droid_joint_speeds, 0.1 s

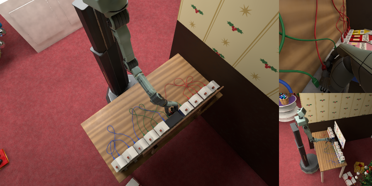R joints 18 6 80 34 -56 -123, 630 -96 34, 59 -35 -72, 27 93 -24, 3, tips 23 40 128, 25 70 131, 8 54 76, -13 52 67. Torso joints 788. Base. Camera 691 -550 1485, -26 28 -92, 80 60 -4

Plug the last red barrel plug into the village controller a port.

[-0.04, -0.15, 0.36, -0.09, -0.14, 0.17, 0.96, 0.000, -0.010, 0.001, -0.001, 0.015, -0.003, 0.000, 0.000, 0.000, 0.000, 0.000, 0.000, 0.000, 0.000, 0.000, 0.00]
